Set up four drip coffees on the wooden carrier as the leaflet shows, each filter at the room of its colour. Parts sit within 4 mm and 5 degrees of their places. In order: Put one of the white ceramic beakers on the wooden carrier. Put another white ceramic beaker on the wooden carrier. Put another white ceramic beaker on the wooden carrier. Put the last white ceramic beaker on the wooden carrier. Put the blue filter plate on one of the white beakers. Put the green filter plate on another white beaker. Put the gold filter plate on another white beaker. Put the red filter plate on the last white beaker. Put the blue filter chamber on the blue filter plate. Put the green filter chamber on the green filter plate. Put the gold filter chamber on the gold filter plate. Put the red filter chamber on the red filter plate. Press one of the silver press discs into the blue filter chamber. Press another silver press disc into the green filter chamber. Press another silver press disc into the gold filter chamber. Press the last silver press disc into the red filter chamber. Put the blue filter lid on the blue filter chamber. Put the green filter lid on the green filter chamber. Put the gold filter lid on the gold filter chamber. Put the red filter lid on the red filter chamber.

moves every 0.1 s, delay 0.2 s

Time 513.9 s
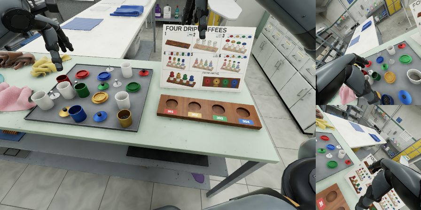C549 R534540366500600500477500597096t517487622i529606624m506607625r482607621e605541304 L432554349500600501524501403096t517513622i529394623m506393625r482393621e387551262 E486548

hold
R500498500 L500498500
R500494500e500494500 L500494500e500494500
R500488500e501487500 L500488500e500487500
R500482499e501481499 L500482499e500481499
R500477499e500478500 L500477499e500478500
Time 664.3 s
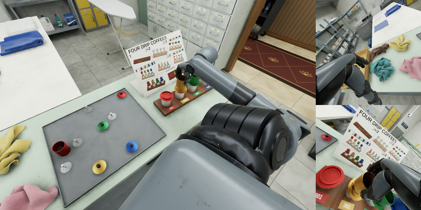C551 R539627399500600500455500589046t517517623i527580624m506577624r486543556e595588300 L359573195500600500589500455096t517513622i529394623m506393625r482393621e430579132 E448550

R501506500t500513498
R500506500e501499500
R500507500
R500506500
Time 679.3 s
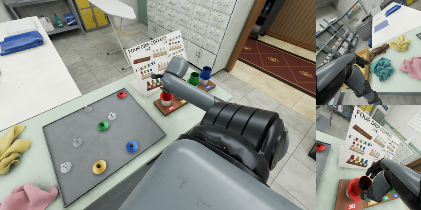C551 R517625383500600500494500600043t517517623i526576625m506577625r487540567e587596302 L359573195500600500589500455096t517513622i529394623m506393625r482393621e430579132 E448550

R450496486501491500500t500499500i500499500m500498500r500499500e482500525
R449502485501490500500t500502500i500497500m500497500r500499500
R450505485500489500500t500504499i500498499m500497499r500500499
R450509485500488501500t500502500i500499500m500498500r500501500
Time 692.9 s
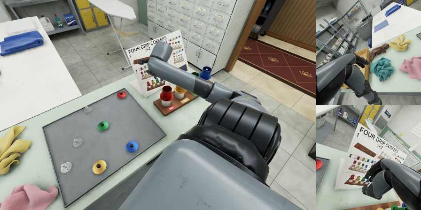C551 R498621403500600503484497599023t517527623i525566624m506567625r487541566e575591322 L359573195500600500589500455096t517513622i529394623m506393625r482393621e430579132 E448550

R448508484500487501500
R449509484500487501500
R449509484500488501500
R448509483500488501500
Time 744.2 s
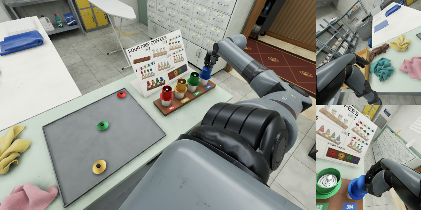C551 R581624428499600503479497598012t517535623i525564625m506562624r486543556e594575313 L359573195500600500589500455096t517513622i529394623m506393625r482393621e430578132 E448550

R500498500t500496500r500497506
R500494500t500497500r500498507
R499488500t500495500i500502500m500503500r500499505
R498479499r500500504
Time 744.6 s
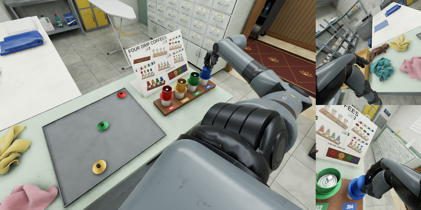C551 R581624428499600503479497598019t516530623i525566624m506565624r487541560e594575313 L359573195500600500589500455096t517513622i529394623m506393625r482393621e430578132 E448550

R494473496
R483472490i500501500
R471475484500499500500r500500501e508494490
R461484478500497500500e508497488
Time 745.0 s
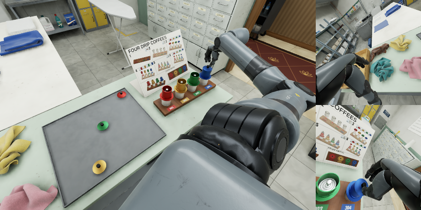C551 R580615427499600503479497598026t516525623i525568624m506568624r487540566e595572312 L359573195500600500589500455096t517513622i529394623m506393625r482393621e430578131 E448550

R454493475500496500500e506502488
R452499474500496500500e504504490
R452502474499496500500e503502493
R452504474499495500500
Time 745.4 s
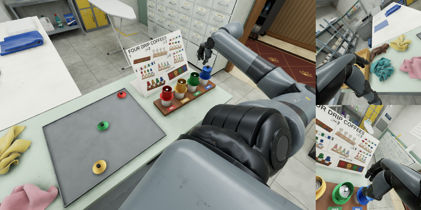C551 R564608418499600504476496597027t516525623i525568624m506568624r487540567e599571308 L359573195500600500589500455096t517513622i529394623m506393625r482393621e430579132 E448550

R451505474500495500500
R451506474500495501500
R452507474500494501500
R452508474500494500500
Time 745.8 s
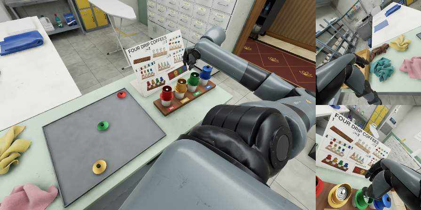C551 R542610406499600504470496595027t516525623i525568624m506568624r487540567e599573305 L359573195500600500589500455096t517513622i529394623m506393625r482393621e430579132 E448550

R452508474500494500500e495500509
R451509474499494500500
R452510474499494501500
R452510475500494501500
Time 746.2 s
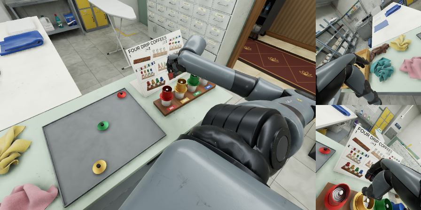C551 R521613395499600504461496592027t516525623i525568624m506568624r487540567e597575308 L359573195500600500589500455096t517513622i529394623m506393625r482393621e430579132 E448550

R452511474500494501500
R452512474500494500500
R452513474500494500500e480503523
R452513474500494501500
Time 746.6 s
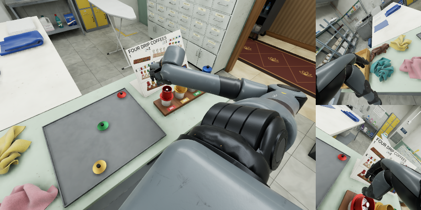C551 R500618383498600503453496588027t516525623i525568624m506568624r487540567e592576315 L359573195500600500589500455096t517513622i529394623m506393625r482393621e430579132 E448550

R453514474499494501500
R453515474499494501500
R453515474500494501500
R453516474500495501500
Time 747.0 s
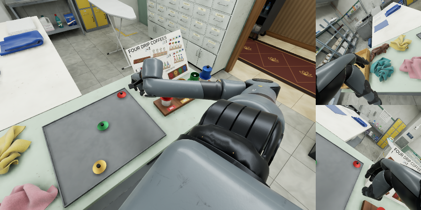C551 R480624372499600503446497584027t516525623i525568624m506568624r487540567e582579325 L359573195500600500589500455096t517513622i529394623m506393625r482393621e430578132 E448550

R453517475500495501500
R453518475500495500500
R454518474500496500500
R455519474500497501500
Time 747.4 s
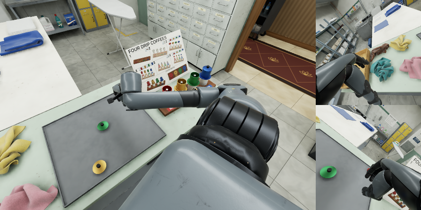C551 R459632360498600503440496580027t516525623i525568624m506568624r487540567e565590330 L359573195500600500589500455096t517513622i529394623m506393625r482393621e430578132 E448550

R457520476500497501500
R464519480500497501500
R474518485
R487515492
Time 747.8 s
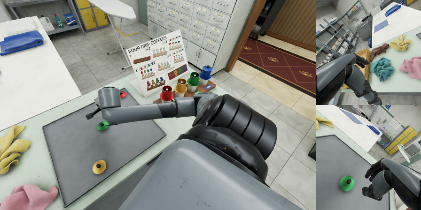C551 R439640350498600503436496576027t516525623i525568624m506568624r487540567e547600329 L359573195500600500589500455096t517513622i529394623m506393625r482393621e430578132 E448550

R496511497
R501506500
R501502501499500500500
hold
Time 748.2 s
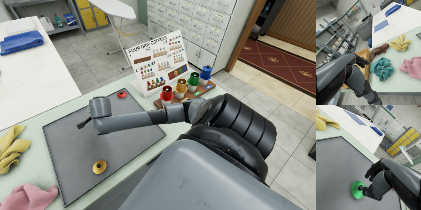C551 R432647345498600503434496575027t516525623i525568624m506568624r487540567e540604327 L359573195500600500589500455096t517513622i529394623m506393625r482393621e430579132 E448550

R500500500
hold
hold
R501506499
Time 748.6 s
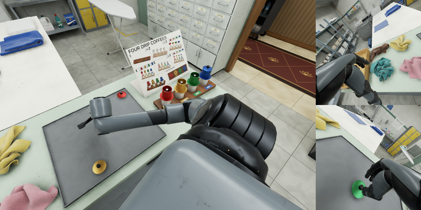C551 R432647345498600502434497575027t516525623i525568624m506568624r487540567e540604327 L359573195500600500589500455096t517513622i529394623m506393625r482393621e430579132 E448550

R501513498
R500515498e501501499
R500514499t500502500i500499500m500498500
R500511501t501501500i500501500m500499500
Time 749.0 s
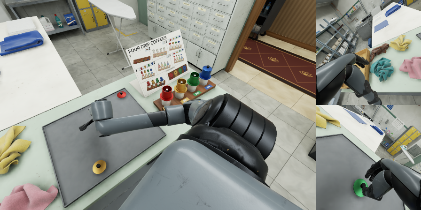C551 R432651345498600502434497575027t516525623i525568624m506568624r487540567e540604326 L359573195500600500589500455096t517513622i529394623m506393625r482393621e430579132 E448550

R500509500t501505500i500499500m500498500r500500499
R500505500t500502500i500497500m500498500r500500501
R500503500t500502500i500499500m500499500r500500499
R500502500t500500501m500499500r500500501
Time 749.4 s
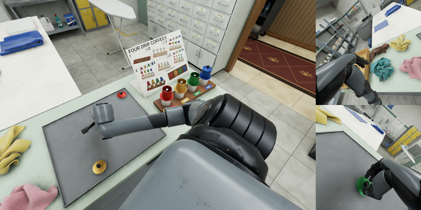C551 R432656345498600502434497575023t517528623i525568624m506567624r487540566e540605325 L359573195500600500589500455096t517513622i529394623m506393625r482393621e430579132 E448550

Rt500500501
Rt500505499i500498500m500498499r500500499
Rt500503500i500497501m500497501r500500499
Rt500505500m500496501r500500499
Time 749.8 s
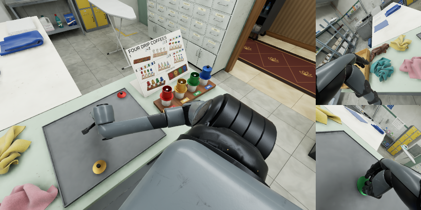C551 R432656345498600502434497575021t517529624i525567624m506565624r487540567e540605325 L359573195500600500589500455096t517513622i529394623m506393625r482393621e430579132 E448550

Ri500496500m500496500r500500501
Rt500504500i499494500m500494500
Rt500505500i499494500m500494500
Rt499500500i499494500m500500499
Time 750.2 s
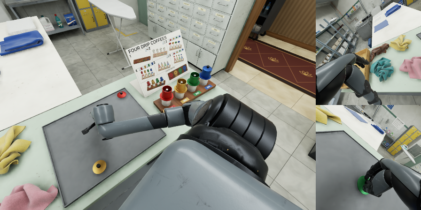C551 R432656345498600502434497575012t517534624i525563625m506561625r487540566e540605325 L359573195500600500589500455096t517513622i529394623m506393625r482393621e430579132 E448550

Rt500502499i500498499m500498499
Rt500507497i500497498m500496498r500500499
Rt501511496i500496498m500494498r500500497
Rt501510497
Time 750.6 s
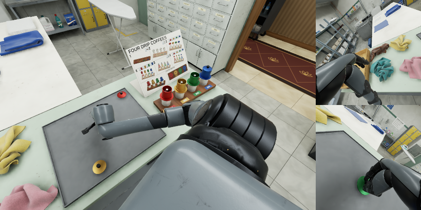C551 R432656345498600502434497575010t517533624i525559625m506559625r487540567e540605325 L359573195500600500589500455096t517513622i529394623m506393625r482393621e430579132 E448550

Rr500500497
Rr500500497
Rr500500497
hold
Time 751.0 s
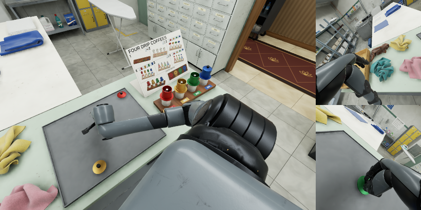C551 R432656345498600502434497575008t517535623i525559625m506558625r487540563e540605325 L359573195500600500589500455096t517513622i529394623m506393625r482393621e430579132 E448550

Rr500500497
R500499500
R500495500
R502491500r500501498
R507486503500501500500
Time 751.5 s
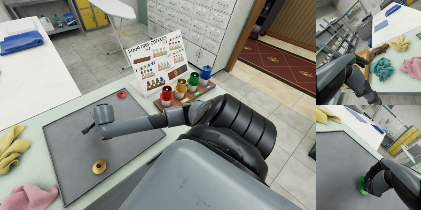C551 R432656345498600502434497575008t517535623i525559625m506558625r487540559e540605325 L359573195500600500589500455096t517513622i529394623m506393625r482393621e430579132 E448550

R513483507500502500500
R522480512500505500500r500501499
R531478516500508500500
R538475520500511500500e528487504
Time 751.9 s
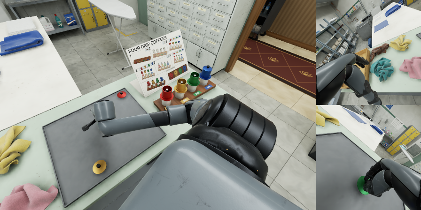C551 R435650346497600503436496576008t517535623i525559625m506558625r487541558e543604326 L359573195500600500589500455096t517513622i529394623m506393625r482393621e430579132 E448550

R542474523500513499500t502511497i500495498r500501499e530485504
R543475524500515499500t502512497i500494498m500494498e529486501
R544476524500516500500e528486499
R544476524500517500500
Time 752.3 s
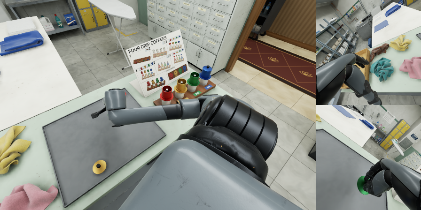C551 R451640355498600503448496585008t517535623i525559624m506558625r486542557e555599328 L359573195500600500589500455096t517513622i529394623m506393625r482393621e430579132 E448550

R545477524500518499500t501512496
R546478524500519499500
R546479525500519499500
R546481525499518499500e520489493
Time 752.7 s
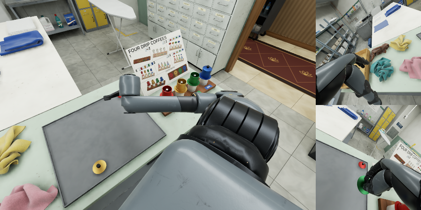C551 R470629365498600504471496596007t517535624i525559624m506558625r486543556e567593326 L359573195500600500589500455096t517513622i529394623m506393625r482393621e430579132 E448550

R547482525500517499500e520489492
R547483526500517499500e518492491
R548484526500516499500e516495490
R548486526500514499500e515496488
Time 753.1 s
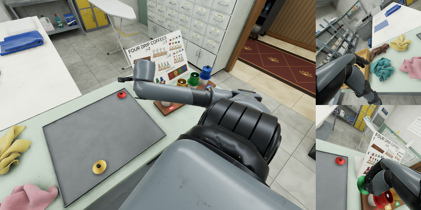C551 R490620376499600504498496600007t517536623i525559624m506558625r486543556e577589323 L359573195500600500589500455096t517513622i529394623m506393625r482393621e430579132 E448550

R548487526500513499500e514496488
R549489526500512500500e512496489
R549490526500511500500e512497489
R549491525500509499500e510497490
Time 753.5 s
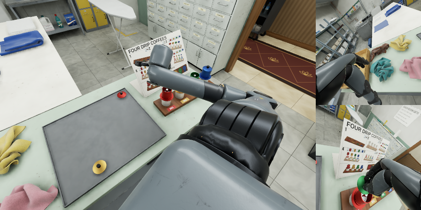C551 R510614387500600503519497598007t517536623i525559624m506558625r486543556e584587317 L359573195500600500589500455096t517513622i529394623m506393625r482393621e430579132 E448550

R548492525500508499500e509497492
R549494526500507499500e508497493
R549496526501506499500e507496494
R548500526501505500500e506495495
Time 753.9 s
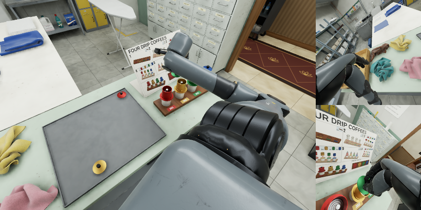C551 R532610398501600503533497594007t517536623i525559624m506558625r486543556e588585313 L359573195500600500589500455096t517513622i529394623m506393625r482393621e430579132 E448550

R546504525500505500500
R537511519
R524518513501502499500
R511520507
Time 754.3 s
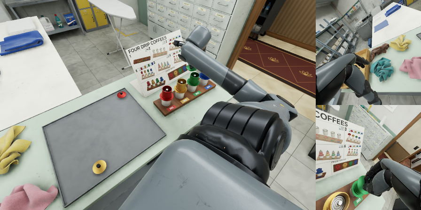C551 R553609410501600502540497591007t517535623i525559624m506558625r486543556e591584311 L359573195500600500589500455096t517513622i529394623m506393625r482393621e430579132 E448550

R502517502
R500512500t501510497
R500507499t500508498i500495499m500495498
hold
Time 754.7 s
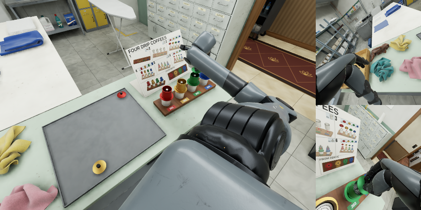C551 R559617414502600503542497591007t517536623i525559624m506558625r486543556e590586310 L359573195500600500589500455096t517513622i529394623m506393625r482393621e430579131 E448550

R500501500
Rt501509497i500496499
R499500500
hold
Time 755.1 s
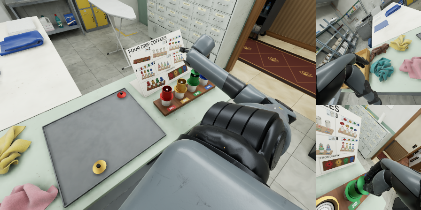C551 R560619414502600503542496591008t517535624i525559625m506558625r486543556e590586309 L359573195500600500589500455096t517513622i529394623m506393625r482393621e430579132 E448550

hold
R500504500
R499507500
R499508500
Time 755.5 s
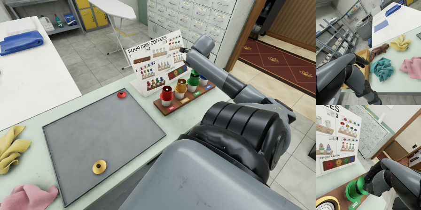C551 R559619414502600503542496591007t517535623i525559625m506558625r486543556e590586309 L359573195500600500589500455096t517513622i529394623m506393625r482393621e430579132 E448550

R500506500
R500505500
R500505500
R500504500
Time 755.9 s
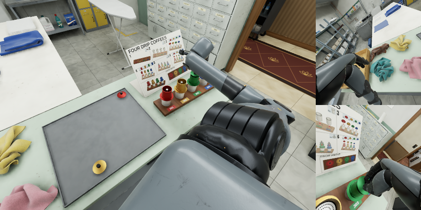C551 R559622414502600503542496591007t517535623i525559625m506558625r486543556e590587309 L359573195500600500589500455096t517513622i529394623m506393625r482393621e430579131 E448550

R500503500
hold
R500501500
hold
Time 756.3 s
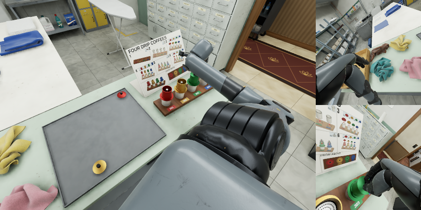C551 R559624414502600503542496591007t517535623i525559625m506558625r486543556e590588309 L359573195500600500589500455096t517513622i529394623m506393625r482393621e430579132 E448550

hold
Rt501507499i500497499m500497499
R500499500t500502500i500499500m500499500
Rt500499500i500501500m500501500
Ri500501500m500501500
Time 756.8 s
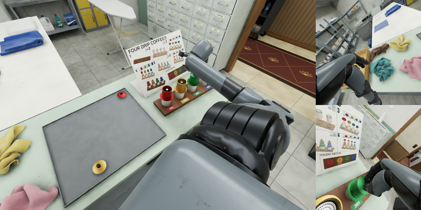C551 R559624414502600503542496591008t517535624i525559625m506558625r486543556e590588309 L359573195500600500589500455096t517513622i529394623m506393625r482393621e430579132 E448550

Rt500498500i500502500m500502500
Rt500498500i500503500m500503500
Rt500494500i501506500m500507500r500499502
Rm500506499r500499505
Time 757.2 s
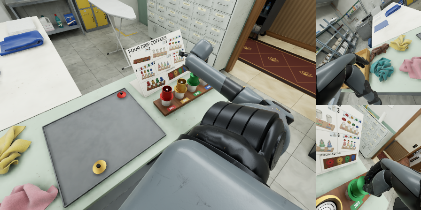C551 R559624414502600503542496591011t517533624i525561625m506560625r486543556e590588309 L359573195500600500589500455096t517513622i529394623m506393625r482393621e430579131 E448550

Rr500499505
R500499500t500499500m500501500r500499505
R500494500r500499505
R499488499t500499499i500501499m500501500r500499505e503494502
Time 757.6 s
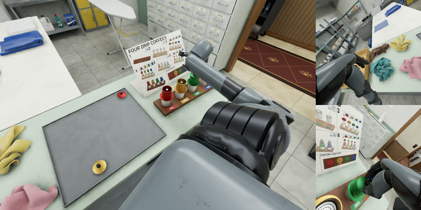C551 R559624414502600503542496591023t517527624i525566625m506566624r487542560e590588309 L359573195500600500589500455096t517513622i529394623m506393625r482393621e430579132 E448550

R498481499t500498500i500502500m500502500
R495475497500499500500i500502500
R483473493500497500500
R470476487500496500500
